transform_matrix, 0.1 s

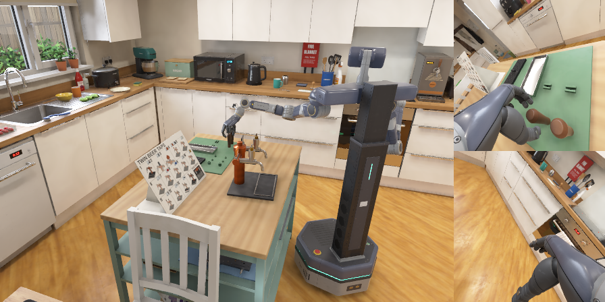R 330 -404 112, 0 0 -100, 100 0 0, 96, tips 15 -12 123, 21 106 124, 4 106 125, -13 107 122, -28 104 102. L 454 647 100, 0 0 -100, 27 -96 0, 47, tips 15 -15 125, 23 -78 125, 7 -78 126, -10 -41 66, -22 -39 59. Base. Camera -1458 1060 877, 89 -18 -42, -21 -98 0
right matrix: 0.000 1.000 -0.002 0.330 1.000 0.000 0.001 -0.404 0.001 -0.002 -1.000 0.112; gripper: 0.096; thumb: 0.015 -0.012 0.123; index: 0.021 0.106 0.124; middle: 0.004 0.106 0.125; ring: -0.013 0.107 0.122; little: -0.028 0.104 0.102
left matrix: 0.962 0.274 0.001 0.454 0.274 -0.962 -0.004 0.647 -0.001 0.004 -1.000 0.100; gripper: 0.047; thumb: 0.015 -0.015 0.125; index: 0.023 -0.078 0.125; middle: 0.007 -0.078 0.126; ring: -0.010 -0.041 0.066; little: -0.022 -0.039 0.059
base: 0.000 0.000 0.000

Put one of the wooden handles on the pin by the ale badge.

right matrix: 0.000 1.000 -0.002 0.330 1.000 0.000 0.000 -0.405 0.000 -0.002 -1.000 0.112
left matrix: 0.962 0.274 0.001 0.454 0.274 -0.962 0.005 0.647 0.003 -0.004 -1.000 0.090; thumb: 0.015 -0.016 0.125; middle: 0.007 -0.078 0.125
